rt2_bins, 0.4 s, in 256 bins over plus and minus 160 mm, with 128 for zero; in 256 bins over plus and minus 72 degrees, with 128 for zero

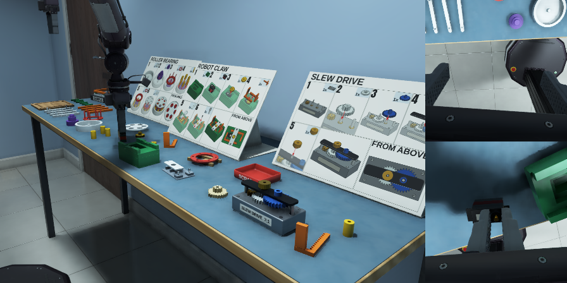R 447 -155 81, 1 0 -100, -13 -99 0, 13. L 349 376 383, 0 0 -100, 0 -100 0, 110. Base. Camera 115 -1288 375, 49 82 -29, 86 -51 0

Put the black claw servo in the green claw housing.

0 131 87 183 128 128 142 255 128 128 128 128 128 128 0 128 128 128
